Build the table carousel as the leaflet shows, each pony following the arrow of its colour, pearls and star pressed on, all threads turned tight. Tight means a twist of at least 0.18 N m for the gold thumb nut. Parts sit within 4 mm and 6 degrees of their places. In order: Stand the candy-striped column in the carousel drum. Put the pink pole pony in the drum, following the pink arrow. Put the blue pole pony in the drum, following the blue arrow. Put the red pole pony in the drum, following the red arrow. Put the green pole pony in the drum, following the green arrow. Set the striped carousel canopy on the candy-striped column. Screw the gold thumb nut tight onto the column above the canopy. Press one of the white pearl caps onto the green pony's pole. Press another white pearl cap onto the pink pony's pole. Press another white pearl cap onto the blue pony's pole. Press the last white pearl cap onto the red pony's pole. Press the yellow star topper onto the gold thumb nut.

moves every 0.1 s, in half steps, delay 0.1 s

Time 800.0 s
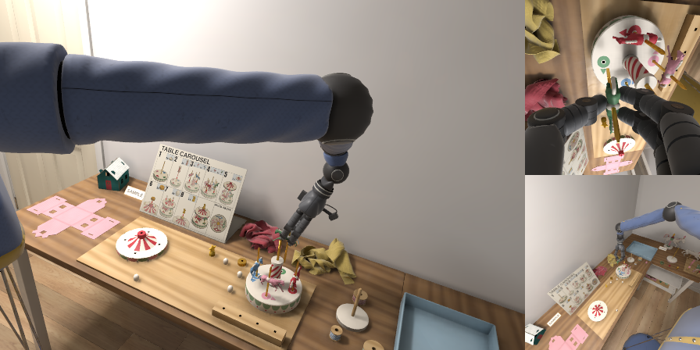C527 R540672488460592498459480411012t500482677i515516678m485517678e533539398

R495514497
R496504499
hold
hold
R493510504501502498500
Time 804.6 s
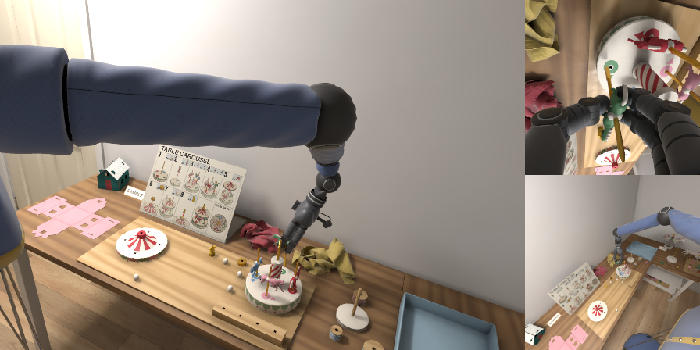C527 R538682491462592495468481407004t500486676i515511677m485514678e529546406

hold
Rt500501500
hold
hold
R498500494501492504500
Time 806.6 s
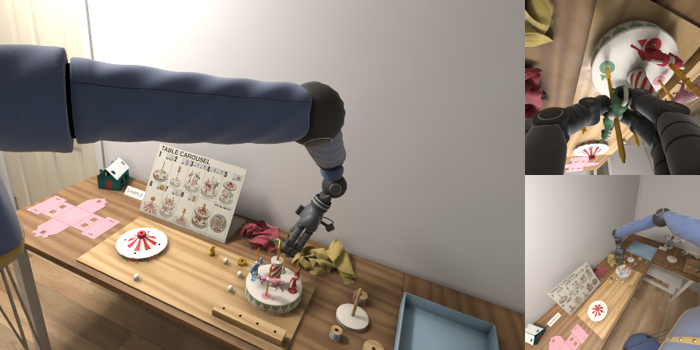C527 R538684488454588490488483402003t500486676i515511677m485514678e526547414

R492502500t500502499
R492502500i500499500m500498499
R494502500
R496502499
R496502499
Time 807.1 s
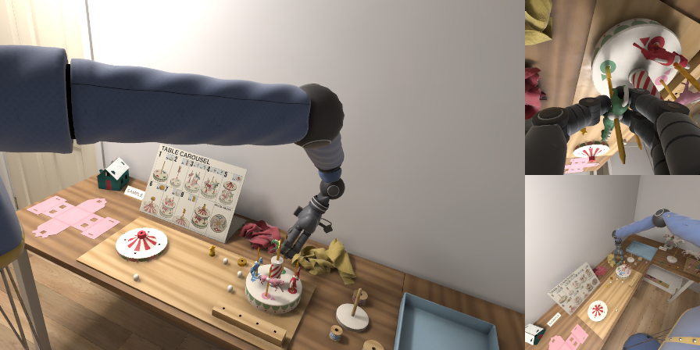C527 R537686488454588490488483402002t500487676i515510678m485513678e526549414

R496502499t500501500
R495502497
R497502497
hold
Rt500501500
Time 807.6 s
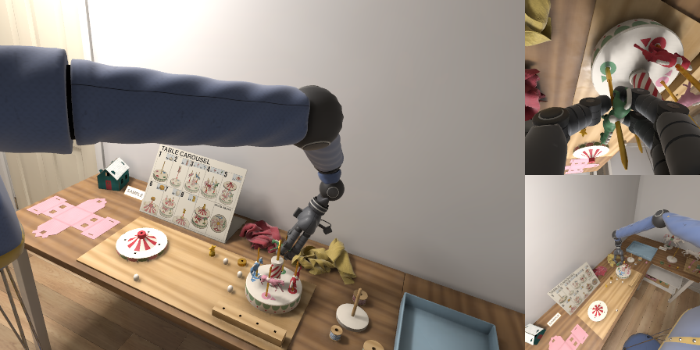C527 R537687488454588490488483402001t500488676i515510678m485512677e526549414

Ri500499500
hold
hold
Ri500498499m500499500
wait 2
R495496497500498500500
R495496497500496500500
R493496498500494500500e487514520
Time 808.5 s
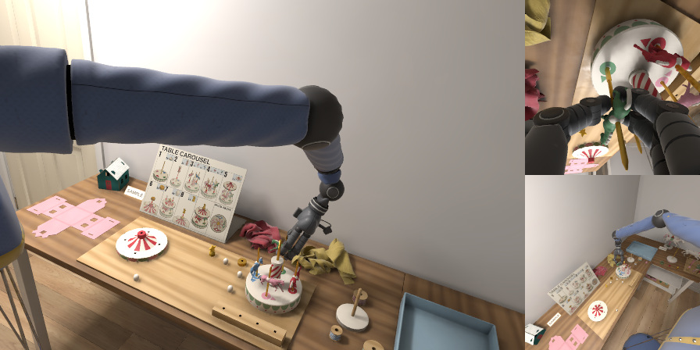C527 R537687488454588490489483402000t500488676i515509677m485512677e526549414

R493496498500494500500e489522520
R495496497500494500500
R495496497
R495494497500498500500
hold
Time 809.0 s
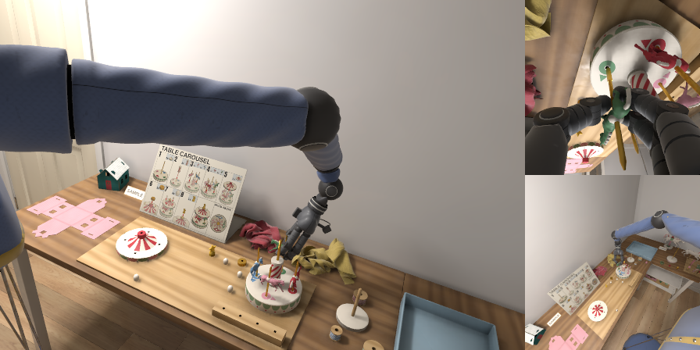C527 R537687488455588488493483402000t500488676i515509677m485512677e525550415

hold
hold
R498496501
hold
R498496501
R498496501
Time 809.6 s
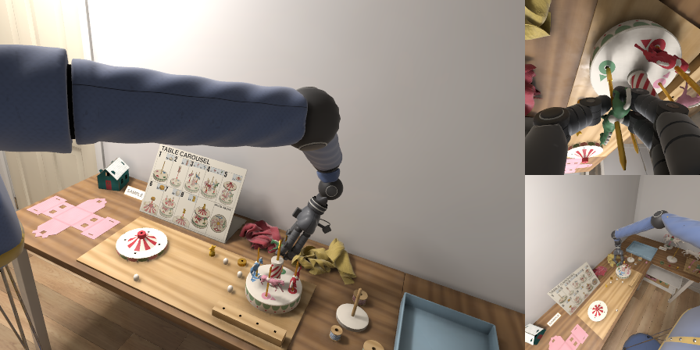C527 R537687488455588488494483402000t500488676i515509677m485512677e525550416

hold
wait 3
R498498499
hold
R496500501
hold
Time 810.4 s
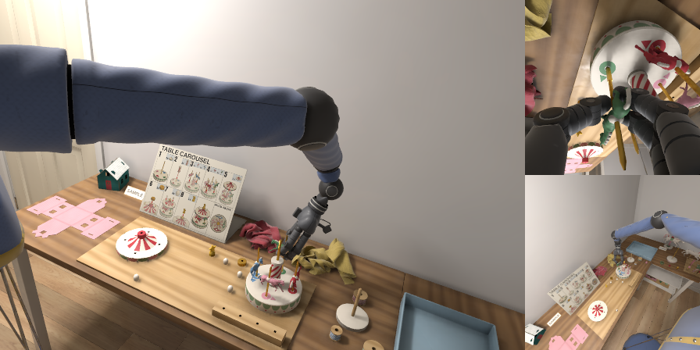C527 R537687488455588488494483402000t500488676i515509677m485512677e524551416

R498500499
hold
hold
R496498499
hold
hold
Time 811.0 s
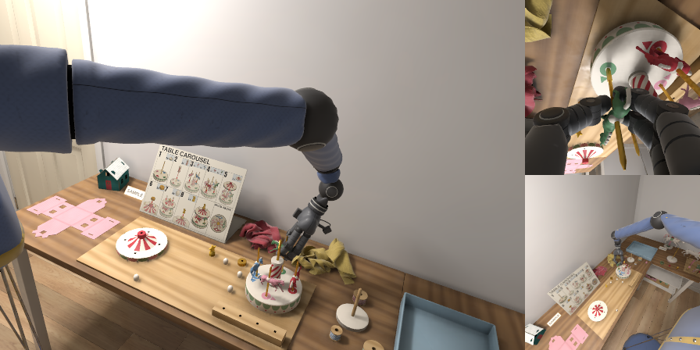C527 R537688488455588488494483402000t500488676i515509677m485512677e524551417

hold
R496502499
R498508499
R497512497
R495512497
R495514497
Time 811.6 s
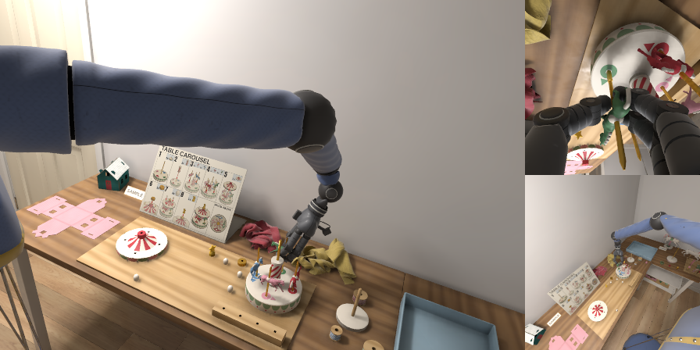C527 R537690488455588487494483402000t500488676i515509677m485512677e524553417

R498514499
R498512499
R498510499
Ri500499500
Rt500499500i500501500m500501500
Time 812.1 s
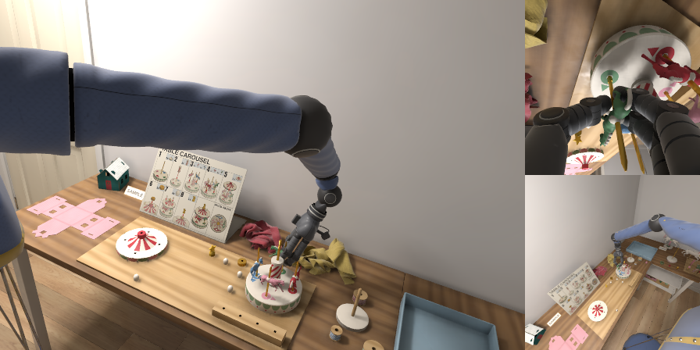C527 R537694488454588487494483402000t500488676i515510677m485512677e523556419

Rt500497500i500502500m500503500
Rt500496500i500504500m500504500
Rt500496500i500504500m500504500
Rt500497500m500502500
Rt500498500i500503500
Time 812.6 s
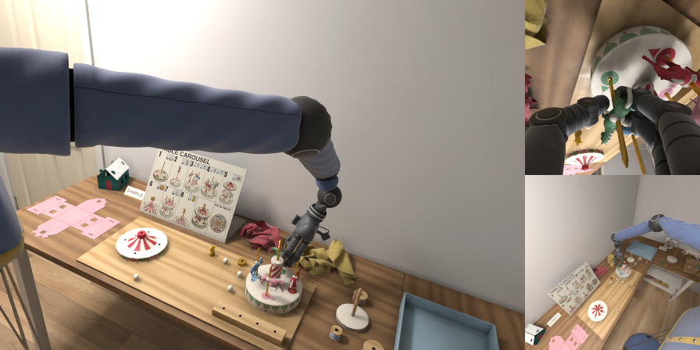C527 R537694488455588488494483402007t500484676i515513677m485515677e523556419

R495498497498500501500t500496500i500506500m500504500
R497498497494500502500t500490500i500511500m500510500
R498498499489500505500i500510501m500509501
R496498501487500506500m500507501
R494498502487500504500m500506501
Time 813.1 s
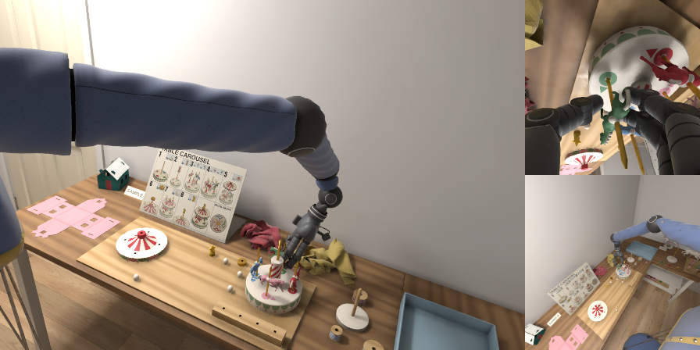C527 R537694488453587484494479402025t500475676i515523678m485521677e519558424

R495496497487500504500i500501500e427554591
R493494498489500503500m500501500e423562584
R490494501
hold
hold
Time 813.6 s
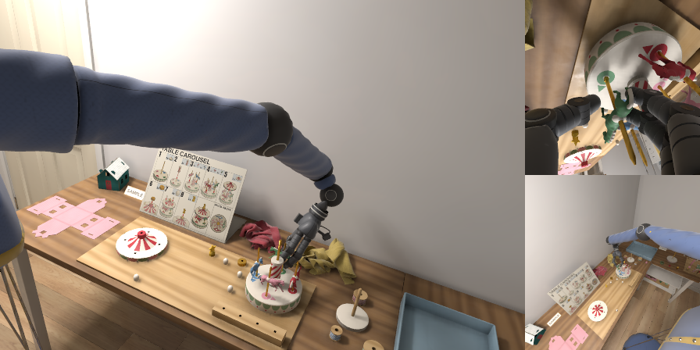C527 R537694488449583476495470405031t500473676i515526678m485526678e506566440

hold
hold
hold
R499488496497500497500
R507480494494500493500
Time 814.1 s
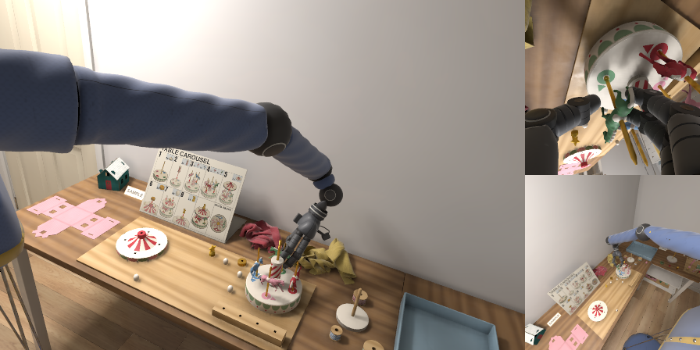C527 R537694488450583476495469405031t500473676i515526678m485526678e506566440

R510474493493500492500
R512472490495500489500e504478505
R514466492493498485500e509460502
R517454495492500481500e511448503
R514444498492500479500
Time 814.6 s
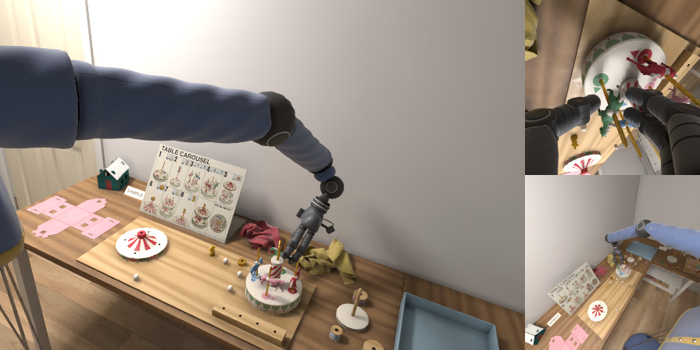C527 R542689487457586471492465407031t500473676i515526678m485526678e508558440

R511436497492500479500t500495500i500505500m500504500
R508422493497494482500t500490500i500510500m500509500
R506412492502488487500
R497418484514478492500
R486432481524468495500i500502500
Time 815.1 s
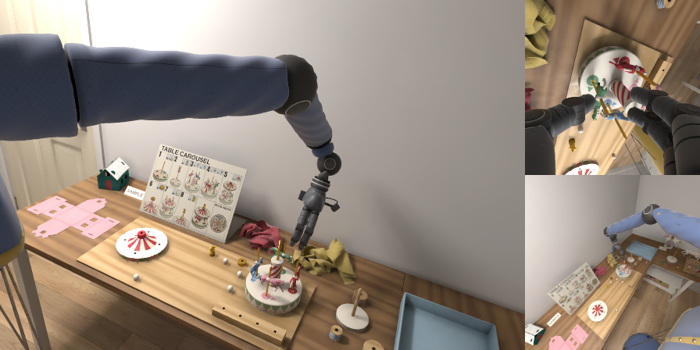C527 R546669486474591467492464407048t500464676i515535678m485534678e519531428

R479436479528460496500
R470434478532454495500
R463434474535448492500
R453432468536444487500e532420371
R445434464531446486500e523436382
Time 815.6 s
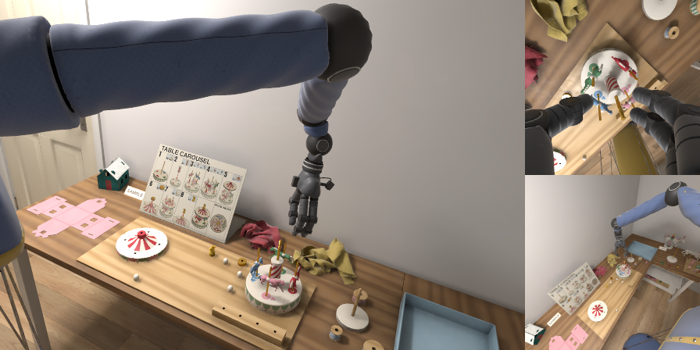C527 R540653481491599487530490405050t500463676i515536678m485535678e531507395

R443446463522460489500e523476395
R451466469511478495500e523520418
R471494481504490499500e518540455
R488514495e512540484
R496516501
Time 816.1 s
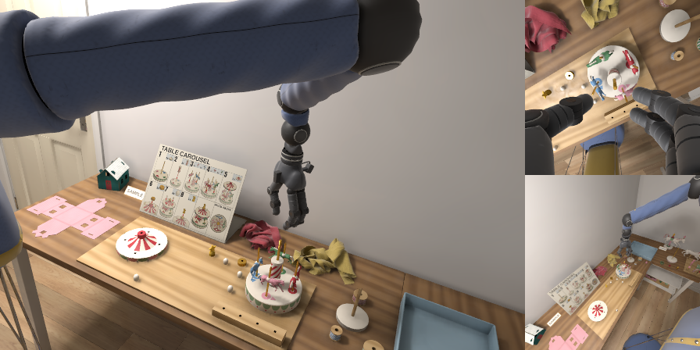C527 R530644474501600500553500415050t500463676i515536678m485535678e535506378

R496508501
hold
R495496497
hold
hold
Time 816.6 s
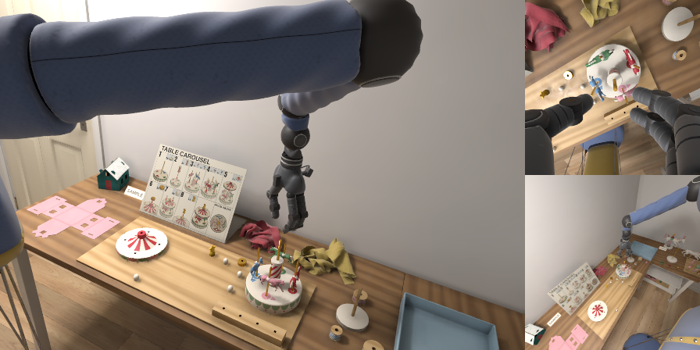C527 R530646474500600500553500415050t500463676i515536678m485535678e535509377

hold
R496498501
hold
R495496504
hold
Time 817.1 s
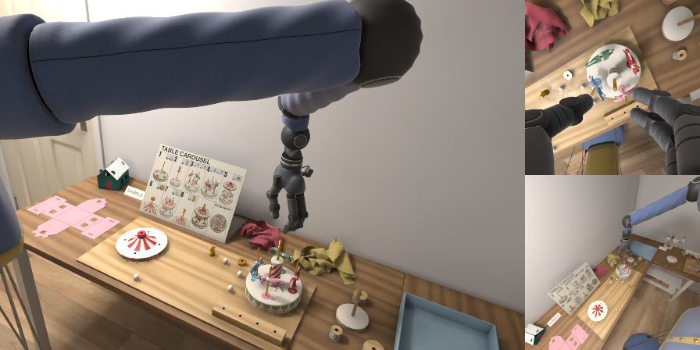C527 R530646474500600500553500415050t500463676i515536678m485535678e535509378

R496498501
R498498499
hold
R489490503
R473478508
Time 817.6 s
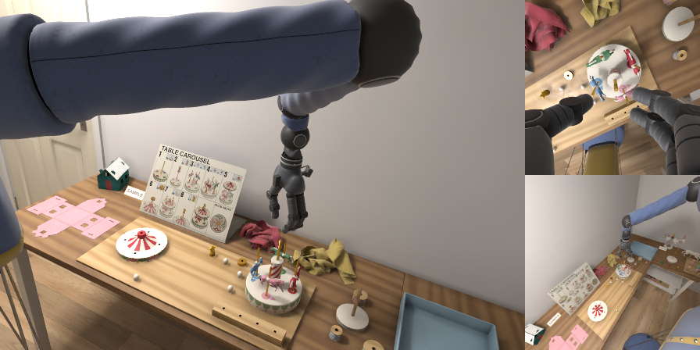C527 R530646474500600500553500415050t500463676i515536678m485535678e535509378

R444476521
R412486533500496500500
R389504540500494500500
R382516544500492500500e484510572
R381524542500492500500e480512579
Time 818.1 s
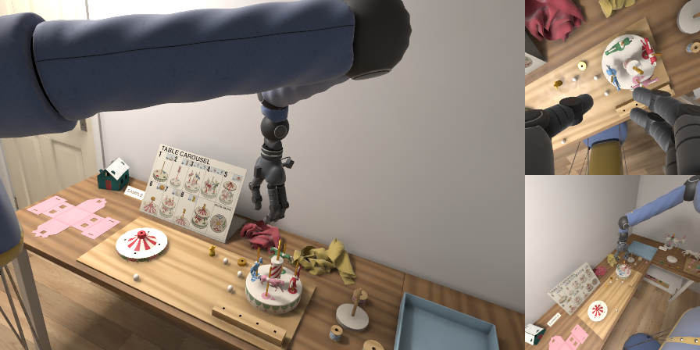C527 R513644480500600500555500417050t500463676i515536678m485535678e534508386

R384526543500490500500
R385530541500490500500
R383534541501490502500
R383534541501490502500e469532584
R385536543500488500500e459532594
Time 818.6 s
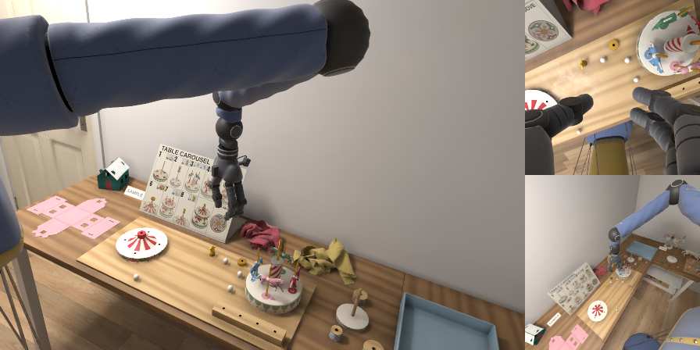C527 R482652492500600500562500422050t500463676i515536678m485535678e527513409

R384538543500488500500e457536592
R385542541500488500500e454540589
R389542540502490499500e452542583
R389546540502490501500e446546583
R389546540502490501500
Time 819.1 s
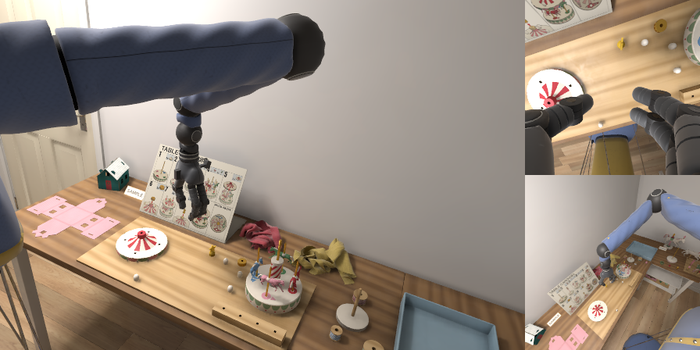C527 R452663503500600499570499429050t500463676i515536678m485535678e514522434

R389548540500490500500
R391550539500490500500
R391556541502492499500
R398560537502494499500
R403564533e427558562
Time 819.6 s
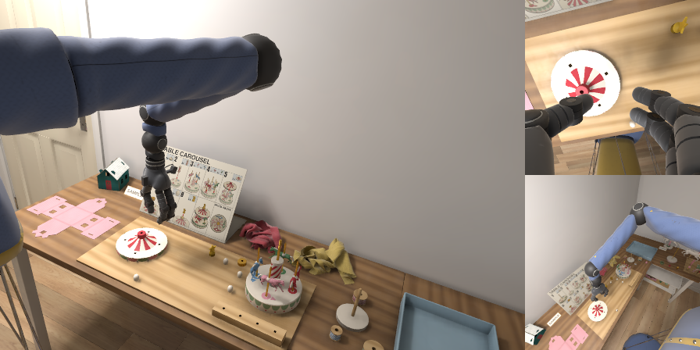C527 R424677514500600499576499435050t500463676i515536678m485535678e496535456

R425560527502498501500
R453550516
R479532506
R492514500
R498500501
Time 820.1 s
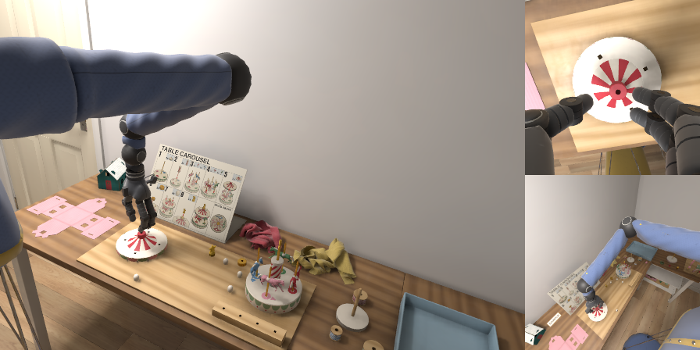C527 R407692520500600500577500436050t500463676i515536678m485535678e482548467

hold
hold
hold
hold
R499498498
hold
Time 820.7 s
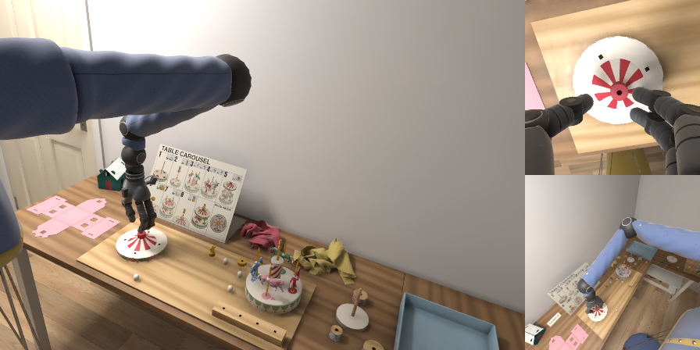C527 R407692520500600500577500436050t500463676i515536678m485535678e482548467

hold
hold
R504514499
R508530498
R507538496499502498500
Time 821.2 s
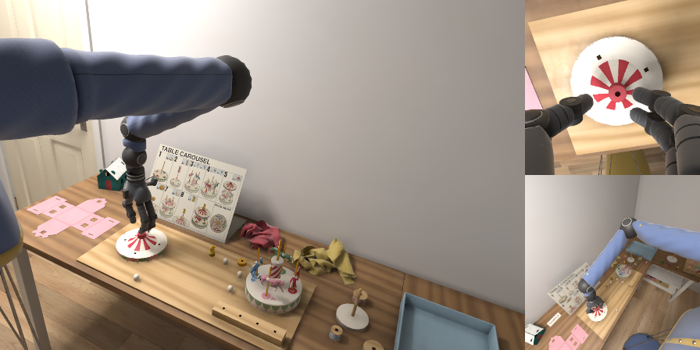C527 R409695519500600500577500436050t500463676i515536678m485535678e483550466

R501534498
R499530498500500500500
R498524499
R498514499
hold
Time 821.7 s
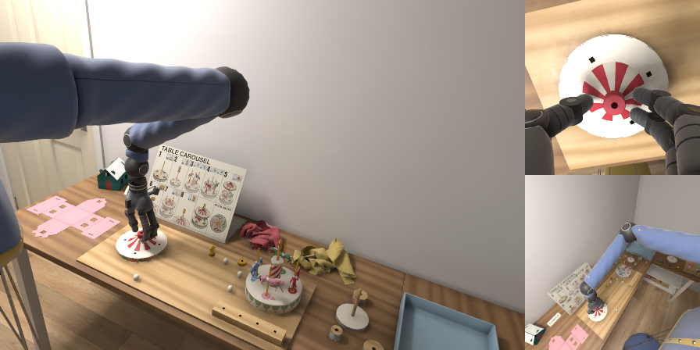C527 R409703519500600500577500436050t500463676i515536678m485535678e481556466

hold
Rt500503500i500495500m500496500
Rt500504500m500495500
Rt500504500i500495500m500495500
Rt500504500i500495500m500495500
Rt500504500i500495500m500495500
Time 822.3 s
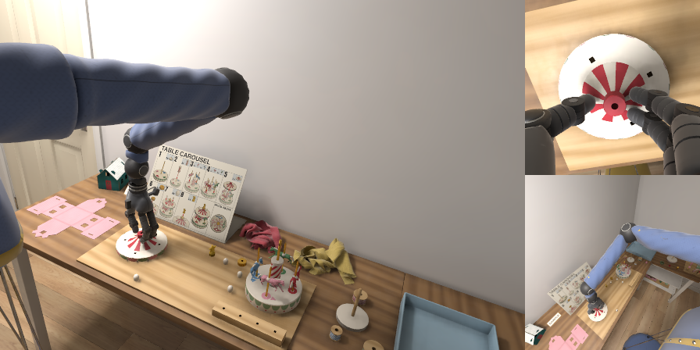C527 R409703519500600500577500436042t500466676i515531678m485531678e482556466

Rt500504500i500495500m500495500
Rt500504500i500495500m500495500
Rt500504500i500495500m500495500
Rt500504500i500495500m500495500
Rt500504501i500495500m500495500
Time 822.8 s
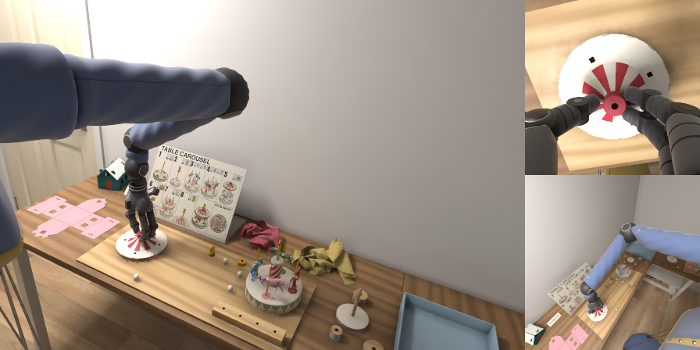C527 R409703519500600500577500436029t500472676i515524678m485524678e482556466

Rt500504501i500495500m500495500
Rt500504500i500494500m500495500
Rt500500499i500500499m500495500
Rt500504499i500497499m500498499
Rt500511496i500493497m500494497
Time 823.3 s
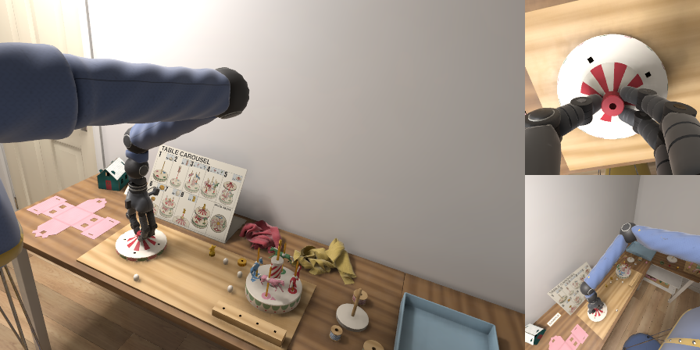C527 R409703519500600500577500436021t500475677i515519679m485518679e482556466

Rt500514496i500492497m500493497
Rt500512496
hold
hold
R498478499
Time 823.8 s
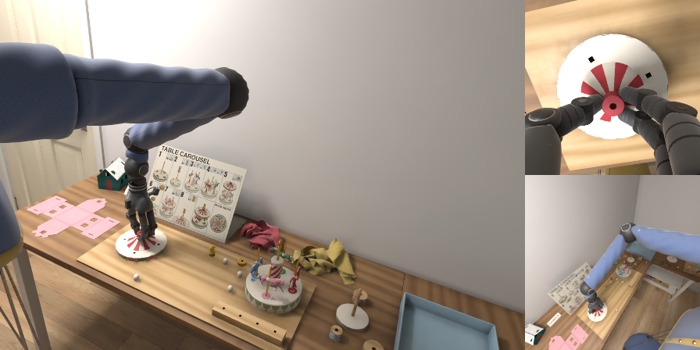C527 R409703519500600500577500436019t500477677i515518678m485518678e481556466

R499452498
R513424494500502500500i500491497m500492497
R533406486t500512496m500491497
R556398479500504500500t500513495i500490496m500490496
R575402471500506500500t500514495i500489496m500489496e567420446
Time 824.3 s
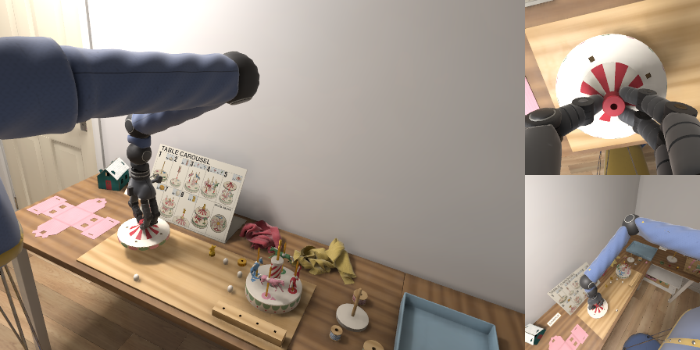C527 R414686517500600500576500435018t500478676i515518678m485518678e487546463

R590410467498510501500
R598418464498510501500
R601430461498510501500
R604432458499510498500
R606438458499510498500e562446413
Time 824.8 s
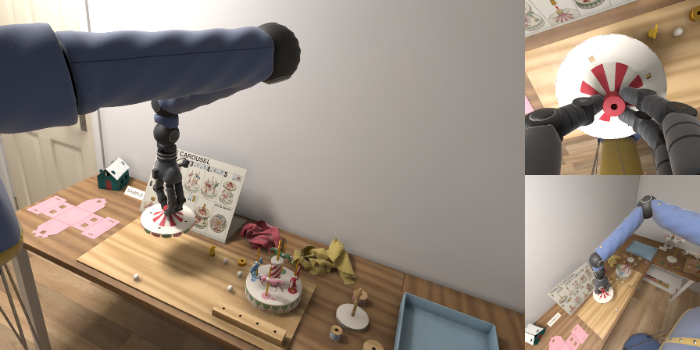C527 R440665508499600501570501429017t500478676i515518678m485518678e506527445

R607442460498510501500
R609446459498512501500
R610450457498512499500
R612454456498510499500
R612456456500510500500e540470404
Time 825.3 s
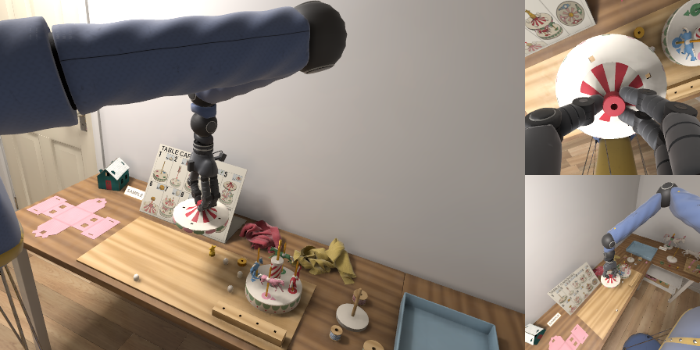C527 R473650495500600500562500422017t500478676i515518678m485518678e524513414

R614458455500510500500e533470409
R614462455499510498500
R616468455499510498500
R618472456499508498500
R620476454498506499500e519494425
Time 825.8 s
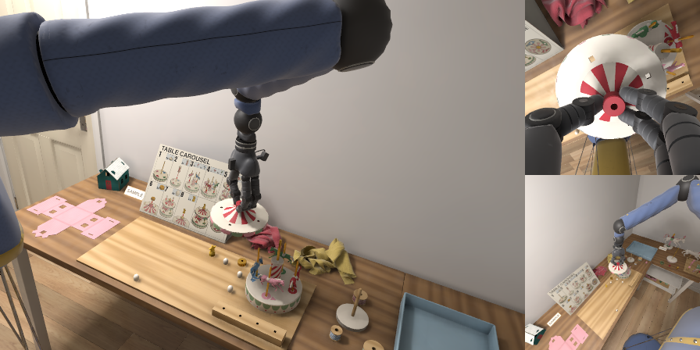C527 R501642485500600501556501417017t500478676i515518678m485518678e531508394

R616484455498506499500e515494433
R603500461e513504446
R586516466e510514464
R550526479
R517528493
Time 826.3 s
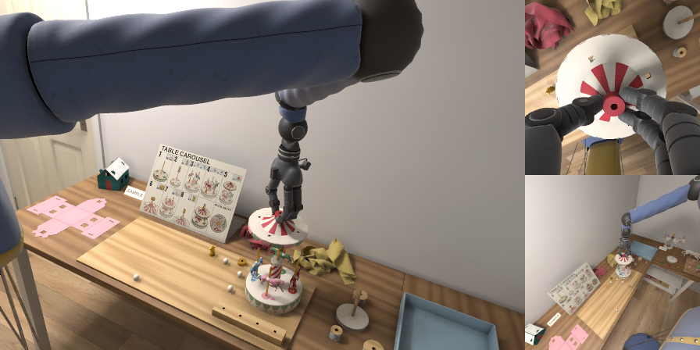C527 R529642474499600500553500415017t500478676i515518678m485518678e535507377

R498520501
R496510501
hold
hold
hold
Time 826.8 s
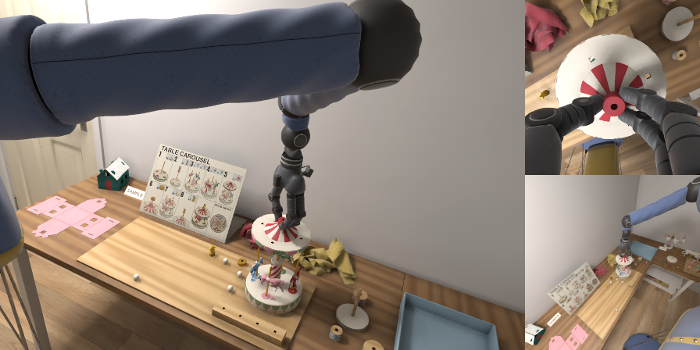C527 R530646474500600500553500415017t500478676i515518678m485518678e536510377

hold
hold
Rm500488495
R496496499
R494496500
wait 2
